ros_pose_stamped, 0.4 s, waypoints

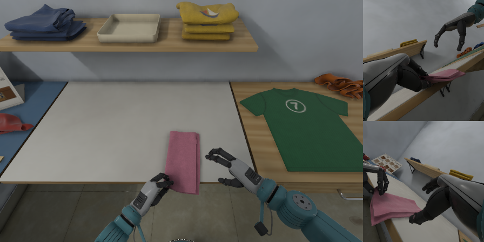R 362 -112 96, 44 58 -68, 55 43 72, 80, tips 15 -1 124, 21 94 126, 4 95 125. L 343 43 21, 58 -57 -58, -58 21 -79, 0, tips 15 -35 125, 22 -49 125, 2 -50 126. Base. Head 0 50. Camera 129 0 607, 65 0 -76, 0 -100 0
right_pose: {position: {x: 0.3620, y: -0.1121, z: 0.0956}, orientation: {x: 0.368, y: 0.841, z: 0.386, w: 0.094}}
right_gripper: {position: 0.0800}
right_thumb: {thumb_x: 0.0148, thumb_y: -0.0006, thumb_z: 0.1245}
right_index: {index_x: 0.0213, index_y: 0.0944, index_z: 0.1258}
right_middle: {middle_x: 0.0039, middle_y: 0.0945, middle_z: 0.1251}
left_pose: {position: {x: 0.3426, y: 0.0433, z: 0.0213}, orientation: {x: -0.446, y: 0.768, z: -0.443, w: 0.119}}
left_gripper: {position: 0.0000}
left_thumb: {thumb_x: 0.0153, thumb_y: -0.0348, thumb_z: 0.1250}
left_index: {index_x: 0.0223, index_y: -0.0490, index_z: 0.1253}
left_middle: {middle_x: 0.0016, middle_y: -0.0496, middle_z: 0.1256}
base: {forward: 0.0000, left: 0.0000, turn_left: 0.000}
head: {pan: -0.001, tilt: 0.867}

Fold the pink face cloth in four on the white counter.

right_pose: {position: {x: 0.3234, y: -0.0971, z: 0.0683}, orientation: {x: 0.427, y: 0.788, z: 0.428, w: 0.114}}
right_gripper: {position: 0.0795}
right_thumb: {thumb_x: 0.0149, thumb_y: -0.0005, thumb_z: 0.1245}
right_index: {index_x: 0.0212, index_y: 0.0945, index_z: 0.1258}
right_middle: {middle_x: 0.0039, middle_y: 0.0947, middle_z: 0.1251}
left_pose: {position: {x: 0.3427, y: 0.0434, z: 0.0212}, orientation: {x: -0.447, y: 0.768, z: -0.443, w: 0.119}}
left_thumb: {thumb_x: 0.0185, thumb_y: -0.0645, thumb_z: 0.1126}
left_index: {index_x: 0.0182, index_y: -0.0300, index_z: 0.1159}
left_middle: {middle_x: 0.0046, middle_y: -0.0392, middle_z: 0.1199}
head: {pan: -0.001, tilt: 0.864}
